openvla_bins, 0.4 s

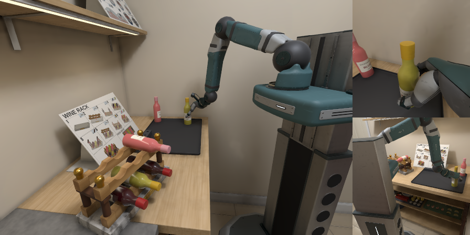R 78 -25 1200, -61 71 35, 15 -34 93, 63, tips 15 8 125, 21 85 126, 4 86 125. Base. Camera 462, -4 -94 -34

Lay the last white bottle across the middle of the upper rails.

128 132 130 128 128 128 155 128 133 128 128 123 128 128 123 128 128 128 128
